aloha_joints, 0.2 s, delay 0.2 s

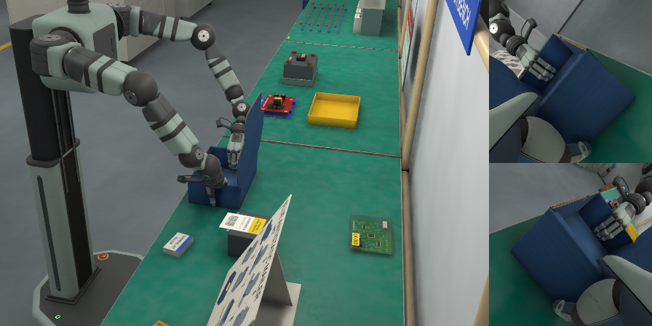R joints 87 14 14 61 -27 -32 -90, 518 -131 17, 1 0 -100, 0 100 0, 9, tips 13 29 104, 18 51 105, 4 51 104, -11 51 102. L joints 84 19 23 63 -25 -30 -94, 512 109 16, 2 -13 -99, -7 99 -13, 9, tips 13 -23 104, 16 -44 105, 3 -46 105, -11 -50 101. Torso joints 837. Base. Camera 932 -1543 940, -20 86 -47, 97 23 2
[1.458, 0.325, 0.406, 1.102, -0.439, -0.524, -1.643, 0.12, 0.013, -0.023, 0.104, 0.016, -0.044, 0.105, 0.003, -0.046, 0.105, -0.011, -0.050, 0.101, 1.516, 0.239, 0.245, 1.063, -0.475, -0.553, -1.579, 0.11, 0.013, 0.029, 0.104, 0.018, 0.051, 0.105, 0.004, 0.051, 0.104, -0.011, 0.051, 0.102, 0.837, 0.000, 0.000, 0.000]

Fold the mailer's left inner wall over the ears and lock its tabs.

[1.453, 0.328, 0.409, 1.097, -0.441, -0.527, -1.643, 0.46, 0.013, -0.011, 0.104, 0.017, -0.063, 0.105, 0.003, -0.063, 0.105, -0.011, -0.064, 0.102, 1.515, 0.238, 0.245, 1.062, -0.474, -0.553, -1.579, 0.46, 0.013, 0.014, 0.105, 0.018, 0.066, 0.106, 0.004, 0.066, 0.105, -0.011, 0.064, 0.102, 0.837, 0.000, 0.000, 0.000]
